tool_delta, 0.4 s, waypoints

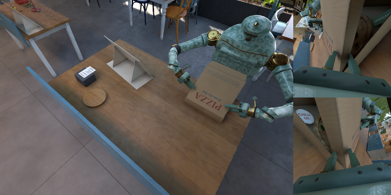R 335 833 710, 67 50 -54, 15 -81 -57, 36. L 541 835 540, -66 51 55, 58 81 -5, 36. Base. Camera 924, 0 80 60, 100 0 0

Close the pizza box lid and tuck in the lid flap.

R539483485500500500500 L539516484500500500499 B500500500
